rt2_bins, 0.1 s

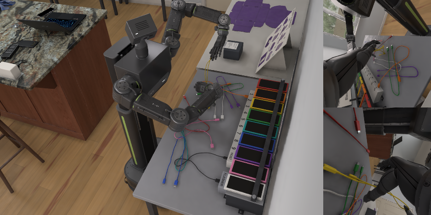R 283 226 90, -18 72 -67, -97 -24 0, 81, tips 13 -10 103, 17 89 104, 3 89 106, -10 90 102, -24 86 87. L 271 451 195, 34 -5 -94, 15 99 0, 25, tips 46 -87 63, 22 -121 82, 4 -129 86, -15 -121 82, -34 -103 72. Base. Camera 984 -962 1370, -47 52 -71, 81 57 -11

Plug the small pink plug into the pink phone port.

0 128 128 128 128 128 128 1 128 128 128 128 128 128 128 128 128 128 128 128 128 128 128 128 128 128 128 128 128 177 128 128 128 128 128 128 128 128 128 128 128 128 128 128 128 128 128 128
